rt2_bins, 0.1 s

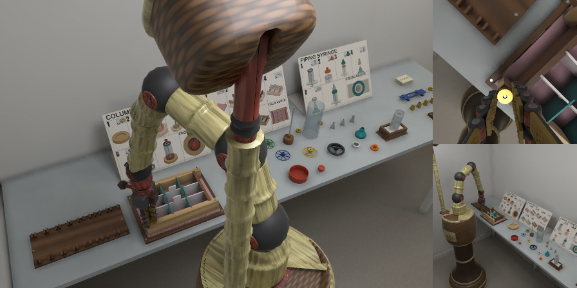R 497 8 99, 0 0 -100, 37 -93 0, 22. Base. Camera -242 515 1317, 46 -55 -69, -77 -64 0

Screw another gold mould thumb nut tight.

0 128 128 128 128 128 125 233 128 128 128
